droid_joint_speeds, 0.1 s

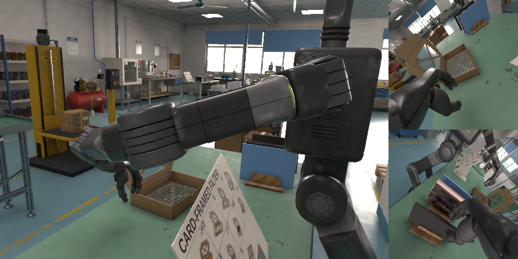R joints 79 112 -97 98 128 -84 -112, 167 -521 202, 1 1 -100, 0 100 1, 32, tips 15 23 124, 23 70 126, 6 70 126, -10 40 66, -22 40 60. L joints 71 44 -90 72 126 -59 -76, 485 187 116, -6 -11 -99, -6 99 -11, 35, tips 15 -22 124, 24 -72 126, 6 -72 125, -10 -40 66, -21 -39 59. Torso joints 388. Base. Camera 8 803 502, 40 -89 -23, -91 -41 4

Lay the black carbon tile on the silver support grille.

[-0.07, -0.16, -0.24, -0.08, -0.02, 0.23, -0.17, 0.67, 0.000, 0.000, 0.000, 0.000, 0.000, 0.000, 0.000, 0.000, 0.000, 0.000, 0.000, 0.000, 0.000, 0.000, 0.000, 0.00, 0.00, 0.00, 0.00, 0.00, 0.00, 0.00, 0.63, 0.000, 0.000, 0.000, 0.000, 0.000, 0.000, 0.000, 0.000, 0.000, 0.000, 0.000, 0.000, 0.000, 0.000, 0.000, 0.000, 0.000, 0.000, 0.00]
